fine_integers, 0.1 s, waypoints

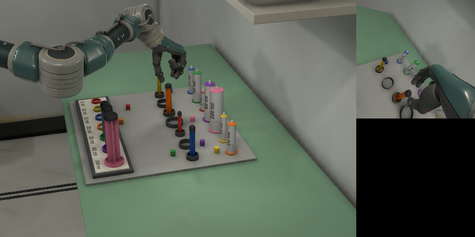R 615 57 133, 0 0 -100, 80 60 0, 31, tips 15 24 124, 24 70 126, 7 70 125, -10 40 66, -22 38 60. Camera 590 -1510 805, 3 89 -46, 100 -4 -2
61467,5674,13273,14042,28068,60,3068,1479,2413,12430,2353,6962,12558,660,7000,12523,-1003,4016,6582,-2168,3848,5980

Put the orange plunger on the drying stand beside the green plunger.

61411,5627,10997,14035,28139,102,3056,1478,2430,12439,2352,6978,12515,656,6932,12553,-1008,4037,6520,-2146,3845,5990
